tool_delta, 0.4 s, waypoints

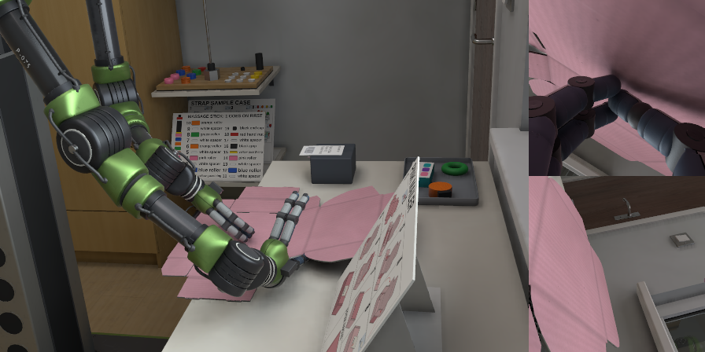R 30 586 1194, 53 -18 83, -4 -98 -18, 126, tips 0 -77 145, 12 74 146, -12 74 147. L -93 649 1325, 72 58 -38, 11 45 88, 0, tips 0 3 144, 12 -6 145, -12 -5 146. Base. Camera 1390, -3 36 93, 100 8 0

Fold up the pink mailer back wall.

R501523501496501504493t500507502i500500500m500500499 L507505504499502501500t500501500i500502500m500501500 B500500500
